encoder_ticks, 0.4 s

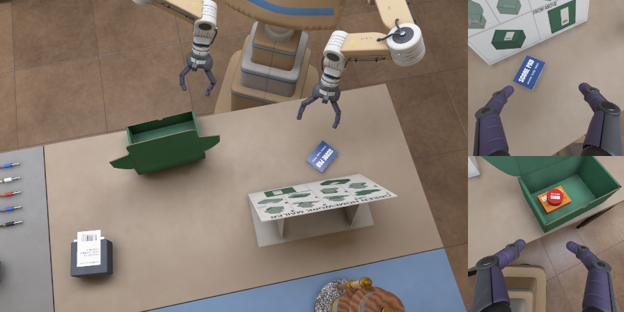R joints 109 25 -124 134 -69 -40 -74, 407 -225 135, 57 0 -82, 0 -100 0, 68, tips 0 -43 146, 0 42 146. L joints 109 25 -124 133 -69 -39 -74, 410 221 136, 57 0 -82, 0 -100 0, 110, tips 0 64 146, 0 -63 147. Torso joints 482. Base. Camera 1091 83 1545, -32 -8 -94, -26 97 1
3286,2334,635,3567,1262,1595,1206,68,0,-43,146,0,42,146,3289,2327,634,3558,1268,1599,1202,110,0,64,146,0,-63,147,482,0,0,2048

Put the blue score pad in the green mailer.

3287,2333,635,3567,1261,1596,1207,69,0,-43,146,0,43,147,3271,2373,634,3544,1309,1583,1104,108,0,59,146,0,-59,147,482,0,0,2048
